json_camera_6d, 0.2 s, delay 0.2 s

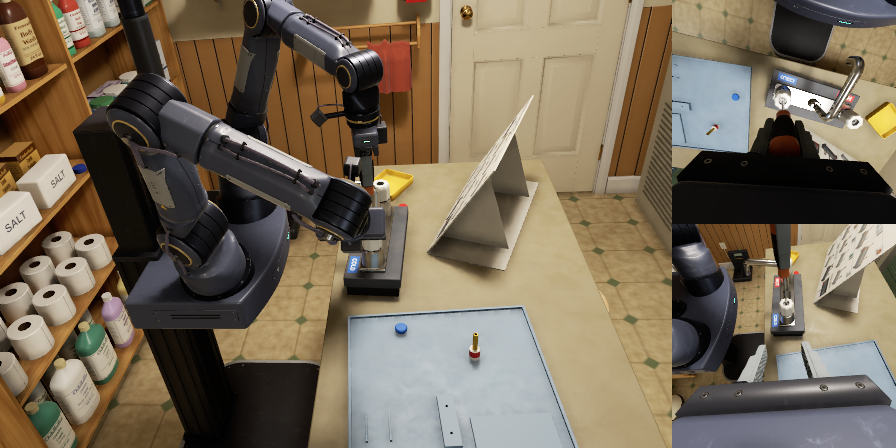R 38 18 998, 13 17 98, 99 -2 -13, 48. L 64 -100 1150, 9 82 57, -4 -56 82, 29. Base. Camera 867, -10 -82 -57
{"right": {"position": [0.038, 0.018, 0.998], "rotation": [-0.002, -0.984, 0.176, 0.991, -0.025, -0.128], "gripper": 0.048}, "left": {"position": [0.064, -0.100, 1.150], "rotation": [-0.995, 0.102, 0.018, -0.043, -0.565, 0.824], "gripper": 0.029}, "base": [0.000, 0.000, 0.000]}

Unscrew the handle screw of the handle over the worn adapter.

{"right": {"position": [0.038, 0.018, 0.998], "rotation": [-0.002, -0.984, 0.176, 0.991, -0.025, -0.128], "gripper": 0.048}, "left": {"position": [0.062, -0.096, 1.151], "rotation": [-0.537, 0.521, -0.664, -0.838, -0.240, 0.490], "gripper": 0.000}, "base": [0.000, 0.000, 0.000]}
